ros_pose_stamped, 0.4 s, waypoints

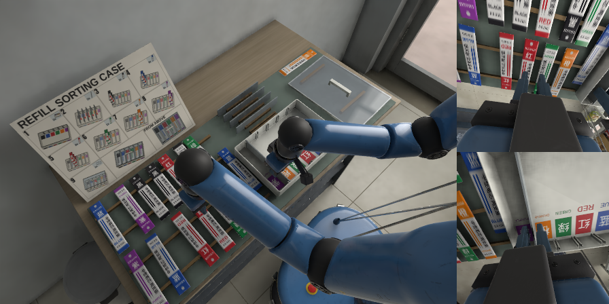R 403 44 54, 10 -2 -99, -15 -99 0, 18. L 473 267 107, 0 0 -100, -13 -99 0, 22. Base. Camera 246 395 830, 35 -34 -87, -76 -65 -5
right_pose: {position: {x: 0.4026, y: 0.0444, z: 0.0537}, orientation: {x: 0.996, y: -0.075, z: 0.053, w: 0.004}}
right_gripper: {position: 0.0179}
left_pose: {position: {x: 0.4728, y: 0.2675, z: 0.1074}, orientation: {x: 0.998, y: -0.063, z: 0.000, w: 0.001}}
left_gripper: {position: 0.0216}
base: {forward: 0.0000, left: 0.0000, turn_left: 0.000}

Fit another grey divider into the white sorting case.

right_pose: {position: {x: 0.4248, y: 0.0340, z: 0.0794}, orientation: {x: 0.984, y: -0.170, z: 0.053, w: 0.009}}
right_gripper: {position: 0.0219}
left_pose: {position: {x: 0.4728, y: 0.2675, z: 0.1073}, orientation: {x: 0.998, y: -0.063, z: 0.000, w: 0.001}}
